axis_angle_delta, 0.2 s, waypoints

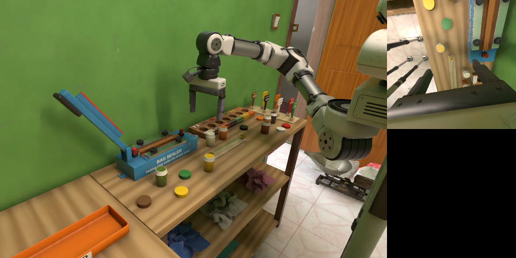R 632 150 205, 0 -1 -100, 99 15 0, 96. Base. Camera 149 743 495, 61 -67 -42, -73 -68 4

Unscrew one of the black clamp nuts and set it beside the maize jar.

position: 4.4 1.6 -0.1; rotation: 0.00 0.00 -1.00 2.0; gripper: 5.6
base: 0.0 0.0 0.0
